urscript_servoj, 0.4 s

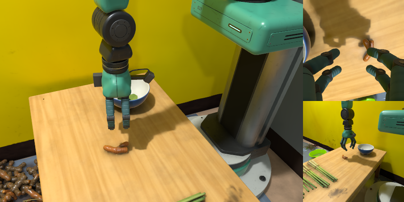R joints -8 58 123 2 -1 -70, 436 51 88, 0 0 -100, 25 97 0, 47, tips 18 -32 147, 18 32 147, -18 32 147, -18 -32 147. Torso joints 518. Camera 566 527 523, -34 -71 -61, -92 39 5
servoj([-0.1353, 1.0136, 2.1548, 0.0356, -0.0251, -1.2135])
rq_move(159)
set_thumb([0.018, -0.032, 0.147])
set_index([0.018, 0.032, 0.147])
set_middle([-0.018, 0.032, 0.147])
set_ring([-0.018, -0.032, 0.147])
set_torso([0.518])

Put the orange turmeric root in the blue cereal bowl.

servoj([-0.2248, 1.0275, 2.0687, -0.0585, 0.0389, -1.0474])
